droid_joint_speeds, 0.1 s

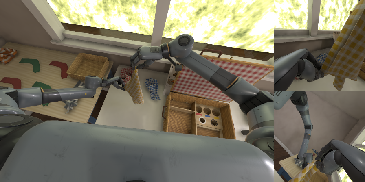R joints 39 49 -49 100 -53 52 105, 441 45 1211, -8 56 -82, -12 82 57, 0, tips 16 43 121, 24 57 124, 6 55 123, -14 43 57. L joints 28 66 -79 95 -2 17 106, 457 135 955, -25 -65 -72, -93 37 -2, 0, tips 17 -39 124, 24 -52 125, 6 -44 123, -13 -41 57. Torso joints 865. Base. Head 6 63. Camera 114 7 1600, 45 5 -89, 10 -99 0

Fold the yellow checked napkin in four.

[-0.24, 0.25, 0.02, 0.34, -0.22, -0.65, 0.32, 1.00, 0.000, 0.000, 0.000, 0.000, 0.000, 0.000, 0.000, 0.000, 0.000, 0.000, 0.000, 0.000, -0.01, 0.28, 0.08, 0.09, -0.07, 0.10, -0.12, 1.00, 0.000, 0.000, 0.000, 0.000, 0.000, 0.000, 0.000, 0.000, 0.000, 0.000, 0.000, 0.000, 0.000, 0.000, 0.000, 0.00, 0.00, 0.00]
